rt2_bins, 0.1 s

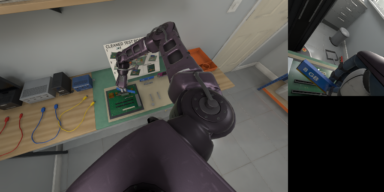R 435 -182 155, 0 1 -100, -61 79 1, 2, tips 13 32 104, 20 47 105, 5 47 105, -8 35 48, -18 34 44. Base. Head -42 62. Camera 100 -46 702, 35 -31 -88, -67 -74 0

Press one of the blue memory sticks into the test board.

0 128 135 130 128 127 149 255 128 128 128 128 128 128 128 128 128 128 128 128 128 128 128 128 128 128 128 128
